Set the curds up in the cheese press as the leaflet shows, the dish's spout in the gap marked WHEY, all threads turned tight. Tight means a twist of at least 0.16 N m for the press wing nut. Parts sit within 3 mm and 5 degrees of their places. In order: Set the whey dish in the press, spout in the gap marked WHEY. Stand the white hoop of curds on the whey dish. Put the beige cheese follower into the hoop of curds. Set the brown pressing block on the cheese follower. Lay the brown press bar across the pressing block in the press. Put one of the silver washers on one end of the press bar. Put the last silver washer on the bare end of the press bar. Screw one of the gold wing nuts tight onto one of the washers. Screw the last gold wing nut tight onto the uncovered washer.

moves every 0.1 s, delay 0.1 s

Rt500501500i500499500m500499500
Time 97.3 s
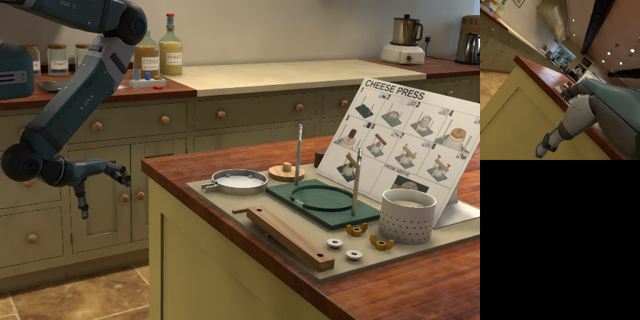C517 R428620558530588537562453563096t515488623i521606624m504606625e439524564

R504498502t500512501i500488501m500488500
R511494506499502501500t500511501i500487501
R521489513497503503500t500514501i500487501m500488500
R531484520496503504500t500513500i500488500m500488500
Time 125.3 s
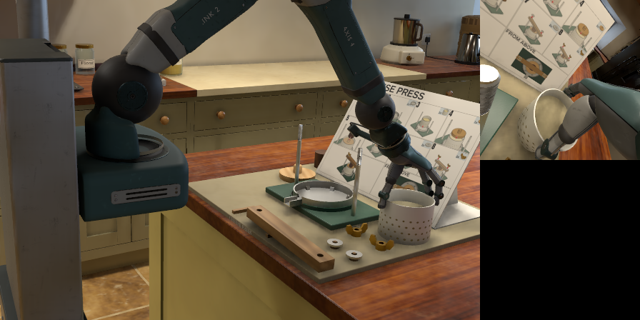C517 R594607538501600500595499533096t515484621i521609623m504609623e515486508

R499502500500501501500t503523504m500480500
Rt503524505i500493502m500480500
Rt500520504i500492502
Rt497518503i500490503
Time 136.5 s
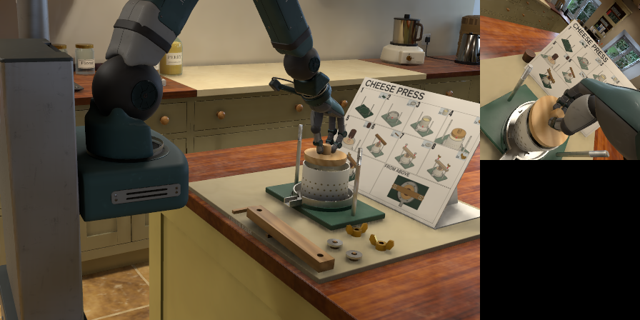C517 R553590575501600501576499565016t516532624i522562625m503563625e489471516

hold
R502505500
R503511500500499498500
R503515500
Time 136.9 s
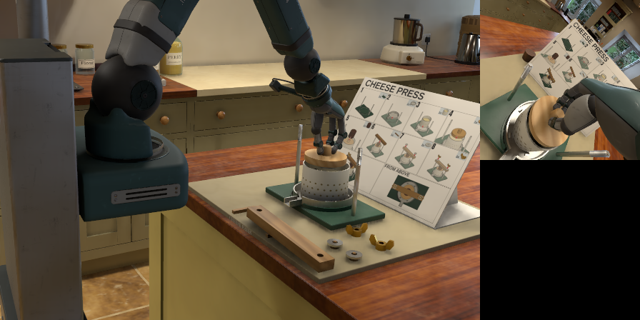C517 R554591575501600500576499565016t516532624i522562625m503563625e490471516

R502516499
R501515499
R500514499
R500509500
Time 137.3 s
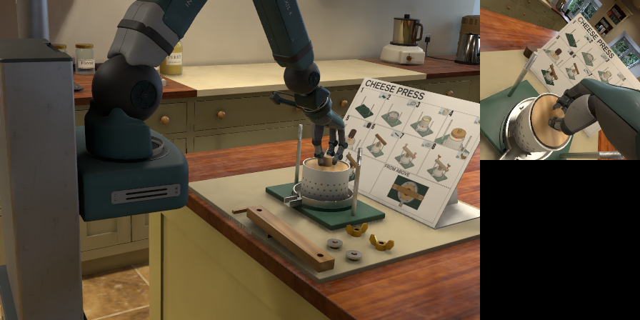C517 R555597575502600500576498565016t516532624i522562625m503563625e493474519

hold
hold
R500501500t501510498i499494499m501496499
Rt500503499i500498499m500499499
R500500500t500499500i500501500m500501500
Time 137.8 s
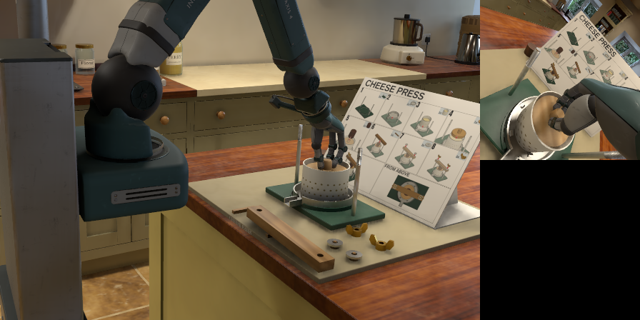C517 R555599575502600501576498565016t516531624i522562625m504563625e495475520

R500498500t500497500i500503500m500503500
R500492504t500495500i500505500m500505500
R501485511500499500500t500482500i500518500m500514500
R503482524500497500500t500477500i500523500m500519500
R505482538500495501500m500519500
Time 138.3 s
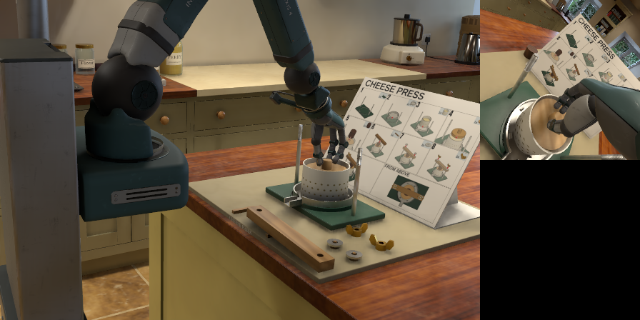C517 R555596577502600501575498566030t515524624i522569625m503569625e493474519

R507485548500494501500
R507488551500494501500
R506489552500494500500i499501500m501502500
R506489553500494500500
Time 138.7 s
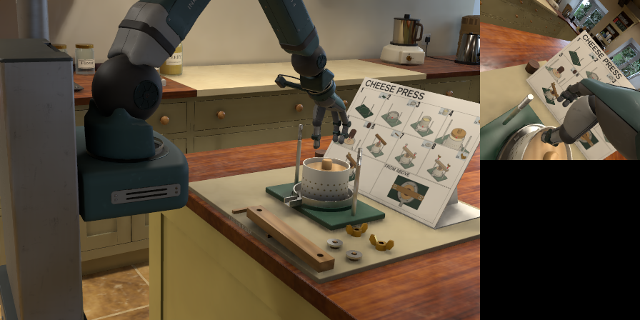C517 R558590594501600500570499571067t515506624i522588625m503588625e494477525

R506489554501495500500
R507489553501496500500
R506489553500495500500
R506489553500495500500
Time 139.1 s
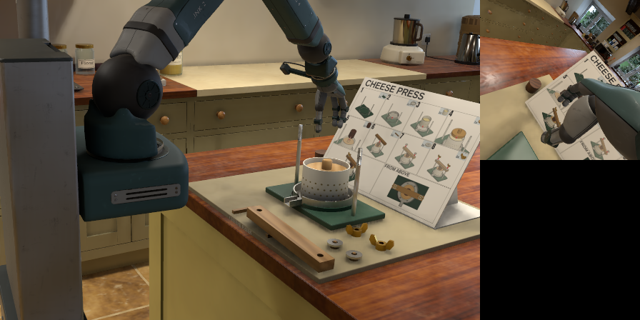C517 R561585616500600500565500576068t515505624i521588625m504588625e496485535

R506490554500496500500
R507492553501497500500
R507503550501497500500
R506516544501497500500
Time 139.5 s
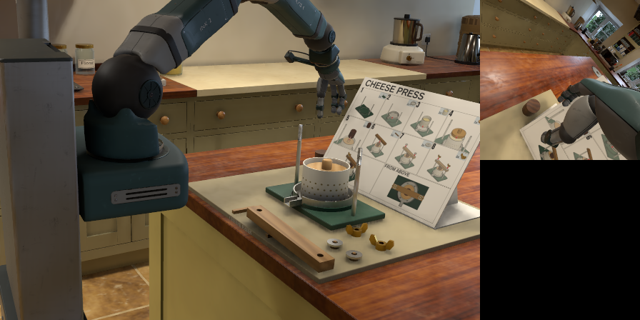C517 R563581638499600499560501580068t515505624i521588625m504588625e499500546

R504533530
R503545516501499499500
R502550505
R501547501
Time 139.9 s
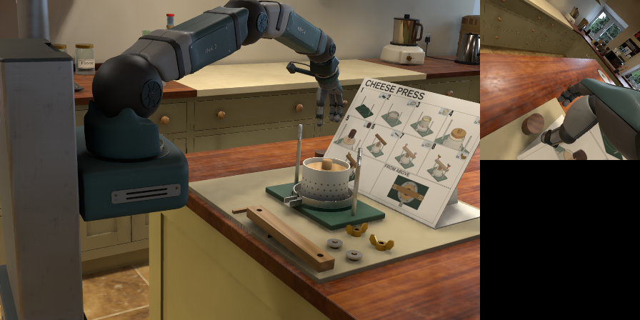C517 R565593651499600499557501582068t515505624i521588625m504588625e503521555

R501537500
R500526500
R500513499
hold
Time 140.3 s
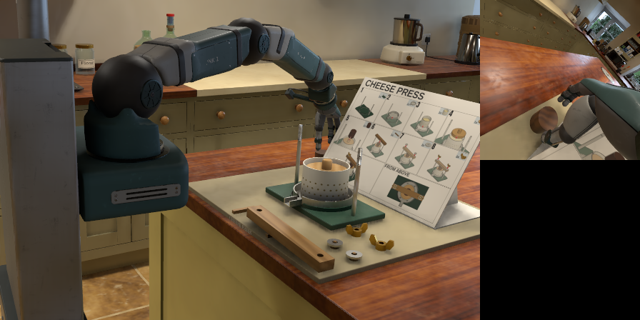C517 R566609651500600499557501582068t515505624i521588625m504588625e504530556

hold
hold
R500500500
R500501500t500506500i500494500m500495500
R498507501
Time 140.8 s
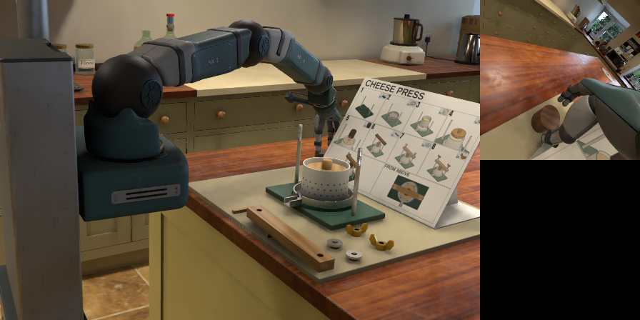C517 R566610651500600500557500582068t515505624i521588625m504588625e504530556

R496514502500499500500t500506500i500494500m500495500
R497517501t500505500i500495500m500495500
R499515500t500504500i500495500m500495500
R500509500t500504500i500495500m500495500
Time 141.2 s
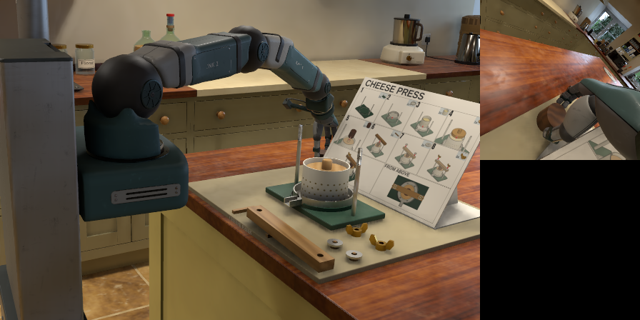C517 R565616652500600499557500582054t516512624i521580625m504582625e504533557

Rt500504500i500495500m500495500
R500500500t500504500i500495500m500495500
Rt500499500i500501500m500495500
Rm500495500
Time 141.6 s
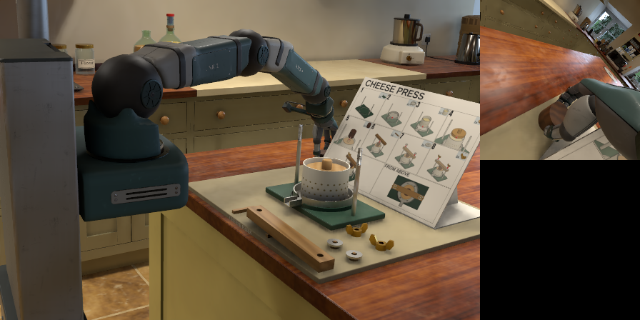C517 R565617652500600500557500582046t515515624i521576625m504575625e504535557

Rt500507500i500496500m500499500
Rt500516498i500491499m500498499
Rt501522496i500487498m500497498
Rt501519496i500489498m500495498
Rt501519497i500487498m500493499
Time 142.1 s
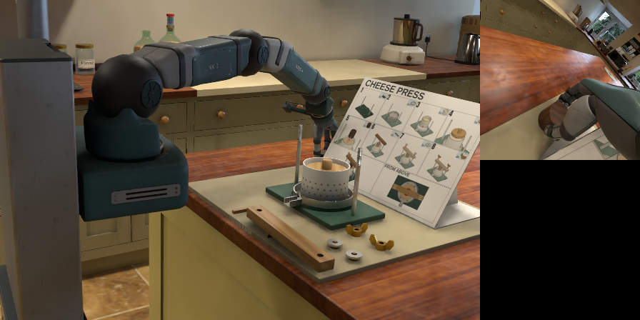C517 R565617652500600500557500582043t515517624i521575625m504575625e504535557

R500495500m500492499
R500487500
R500474500
R500461500
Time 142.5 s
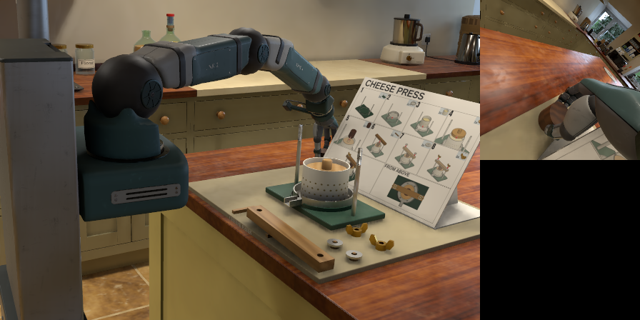C517 R565615652500600500557500582043t515517624i522575625m504575625e504534557

R499451500
R499447500
R499445499
R499446498
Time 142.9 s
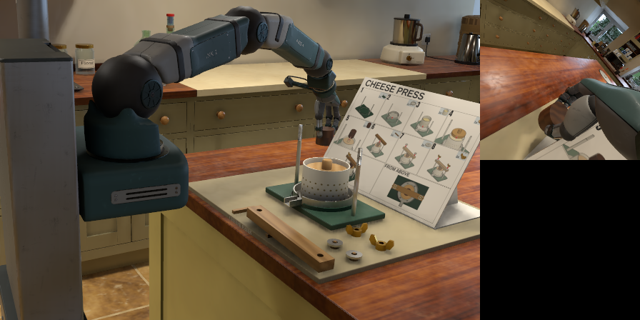C517 R564597652500600500557500582043t515517624i522574625m504575625e502522555

R498450489500501500500
R496459475500502500500
R494472460500503500500
R493488451500504500500
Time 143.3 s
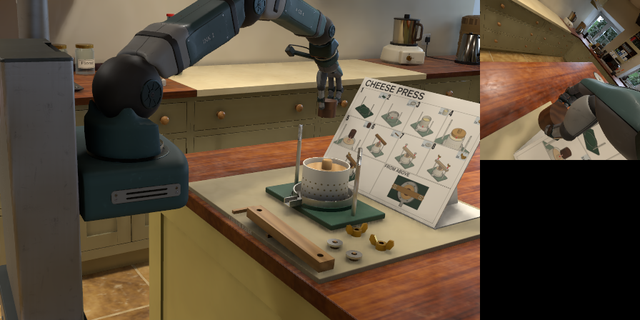C517 R563577647500600500558500582043t515517624i522574625m504575625e500507550

R493500447499504501500
R493505446499504501500t502519496i498488497
R493506446499504500500
R493507445500505500500
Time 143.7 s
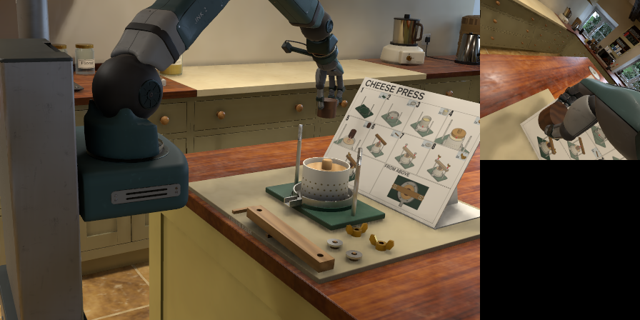C517 R560575626500600500562500578043t515517624i522574625m504574625e495487537

R493507445499505501500
R493507446499506501500
R493507446499506501500
R493507446499506500500
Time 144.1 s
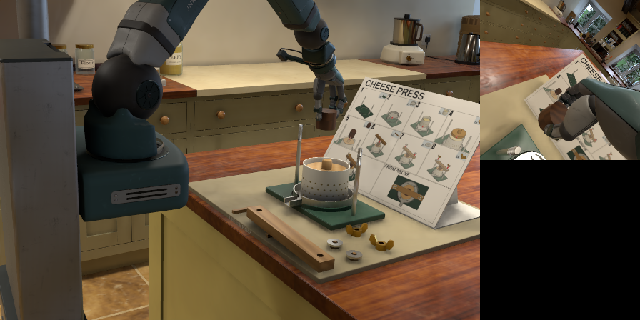C517 R557577604500600501568499573043t516517624i521575625m504574625e491476526

R494508447499506500500
R495510449499506500500
R496513459499506500500
R497515473
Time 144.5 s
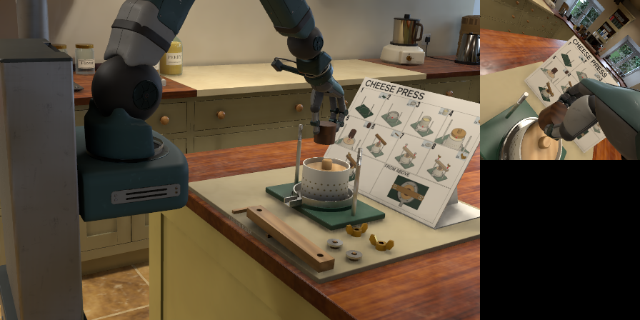C517 R554581583500600501574499567043t516517624i521575625m504574625e487470516

R499513486499502500500
hold
R501501498
hold
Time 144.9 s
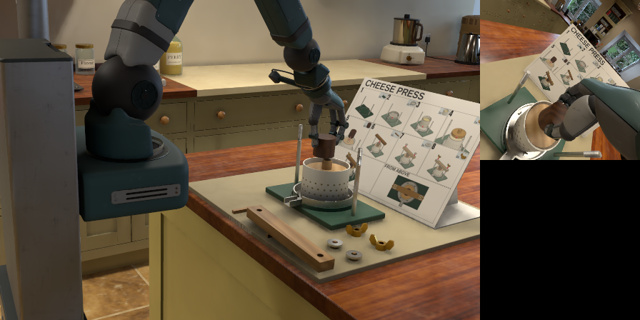C517 R553585575500600500576500565043t516517624i521575625m504574625e487469514

hold
Rt500519496i500488498
R501501501
R504504501499499500500
R507508500498499499500
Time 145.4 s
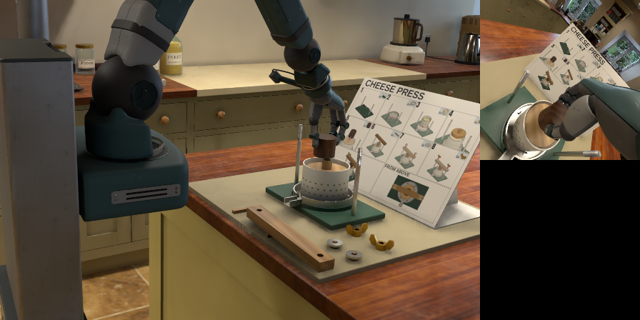C517 R553586575500600500576500565043t516517624i521575625m504574625e487469514

R506512500499499499500
R503514499
R501515499
R500514500
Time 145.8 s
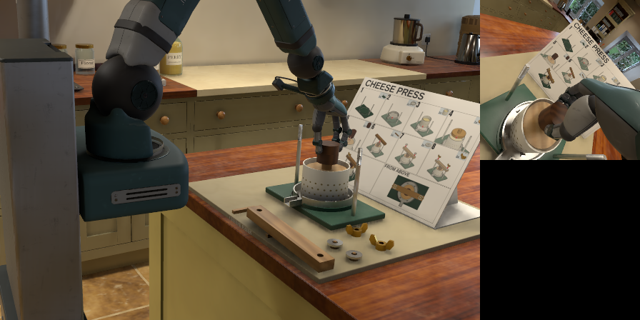C517 R555590575501600499575500566043t516517624i521575625m504574625e490472516

R500509500
hold
hold
hold
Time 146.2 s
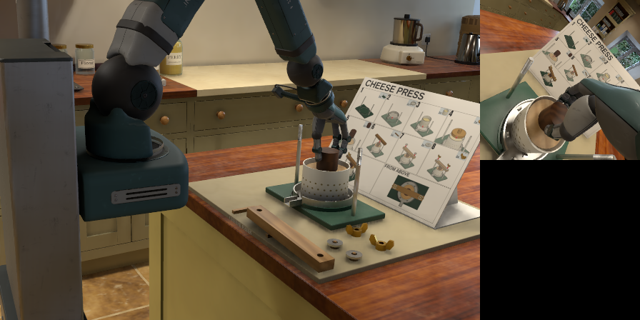C517 R555594575501600499575500566043t515517624i521574625m504574625e492473518

hold
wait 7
R499500500
R498499500
R499500500
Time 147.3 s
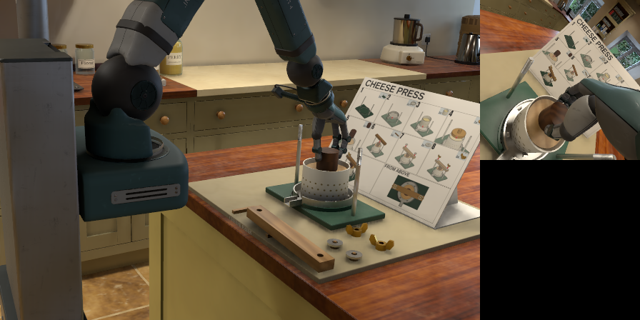C517 R555594575501600499575500566043t515517624i521574625m504574625e492473518

R500501500
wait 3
R500501500t500510499i499494499m501496499
R500502500t501500500i500499500m500499500
R500501500t500498500i500502500m500502500
R500498500t500496500i500504500m500505500
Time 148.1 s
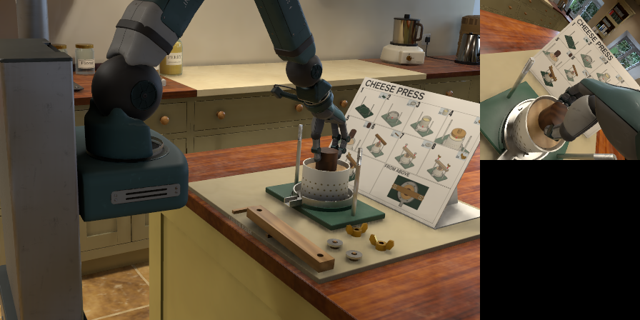C517 R555594575501600499575500566045t516515624i521575625m504575625e492473518

R500490500t500493500i500509500m500510500
R500480499t500493500i500509500
R501467498t500497500i500505500
R503459494500502500500m500501500
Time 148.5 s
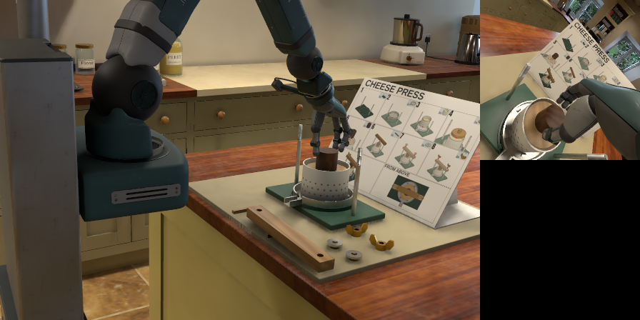C517 R555588575501600499575500566061t515508624i521584625m504584626e490471516

R508462481500505500500
R514471468500508500500
R518488458500510500500
R521502453500511500500
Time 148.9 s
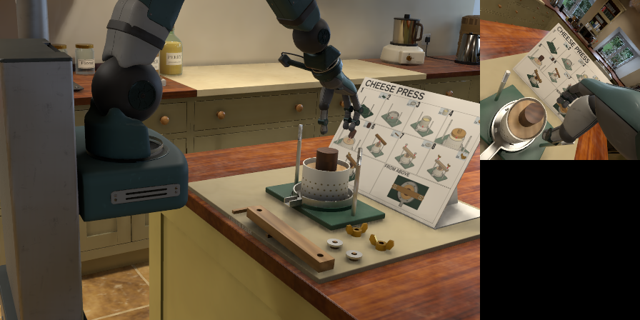C517 R559574566501600499580500560060t515509624i521584625m504584626e483466508

R522510451499511500500
R522512450499512500500
R522512449500512500500
R522513449500512500500
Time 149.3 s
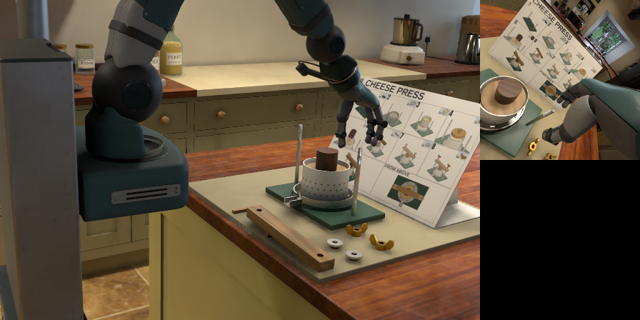C517 R567578547500600499589500545060t515509624i521584625m504584626e485465503

R522513449499512500500
R522514450499512500500
R520518453500511499500
R517523460500509499500
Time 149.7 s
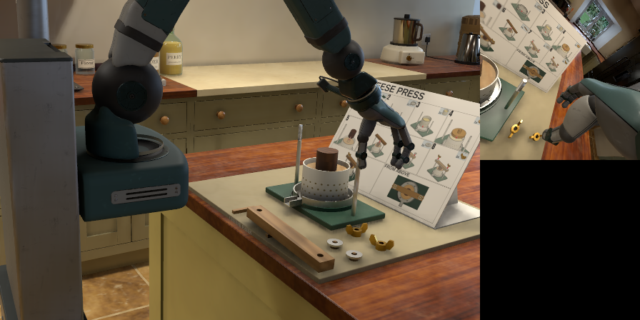C517 R575584527500600499596500530060t515509624i521584625m504584626e490467498

R511523473499506500500
R506520485
R503512493
hold
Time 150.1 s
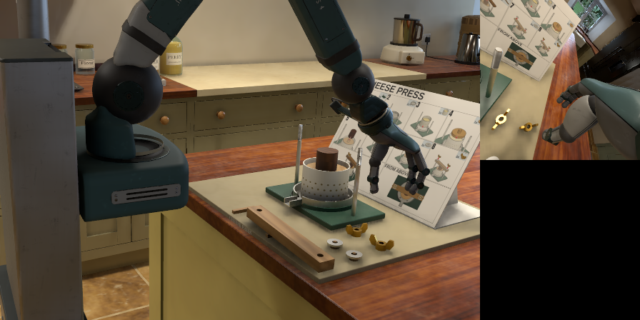C517 R579593517500600499597501523060t515509624i521584625m504584626e498470497

hold
hold
hold
B495500506
B486500517
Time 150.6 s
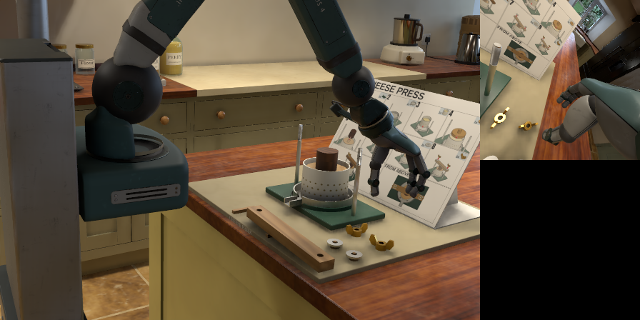C517 R580593517500600498597500523060t515509624i521584625m504584626e499471497

B475499531
R497498500 B465499544
B457498554
R499500500 B450497564
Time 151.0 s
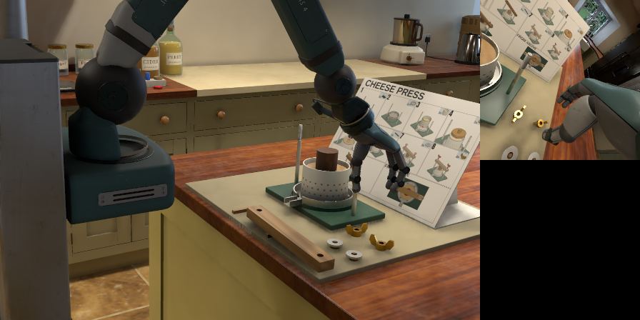C517 R569593524500600498595500530060t515509624i521584625m504584626e490471497

B444496572
B439496575
R499499500 B436495578
B435495580
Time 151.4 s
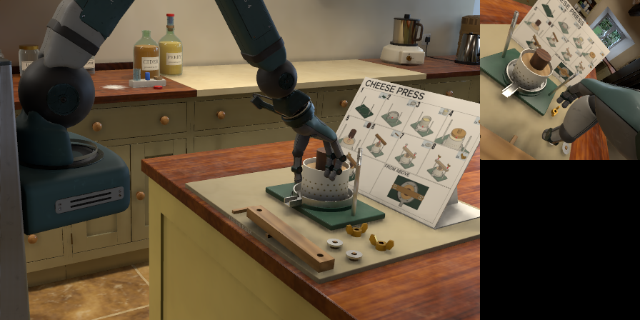C517 R538593536500600498587500549060t515509624i521584625m504584626e467471494

B437495578
B439496574
B444496570
B450497562
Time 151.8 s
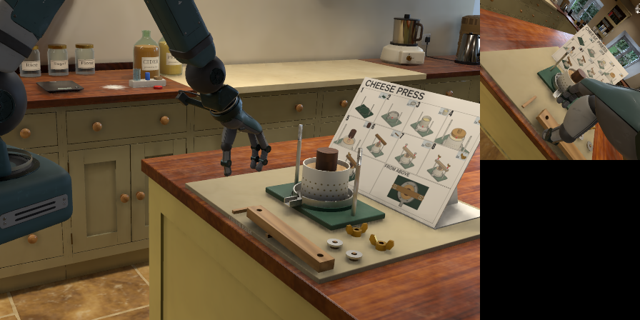C517 R501593542501600499574500567060t515509624i521584625m504584626e441471485

B457497553
R501501500 B465498542
B475499530
B486499516
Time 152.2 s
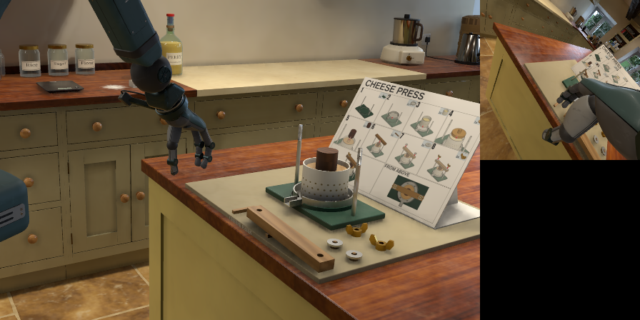C517 R474593541501600499562500578060t515509624i521584625m504584626e424471475

R502501502
R502501502
hold
hold
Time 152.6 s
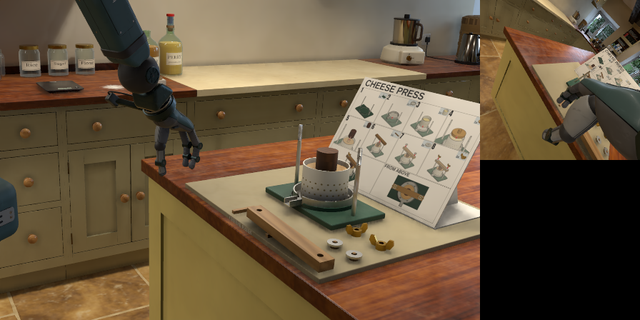C517 R471593540501600499560500580060t515509624i521584625m504584626e422471472

hold
hold
hold
hold
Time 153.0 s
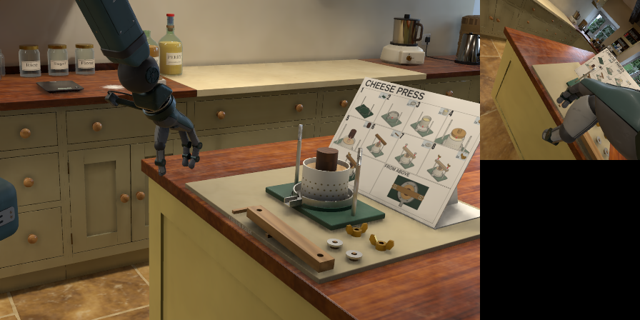C517 R470593540501600499560500580060t515509624i521584625m504584626e422471472

hold
R508502497500502500500t500506500i500495500m500495500
R518505494500504500500
R530509490500507500500i500495500m500495500
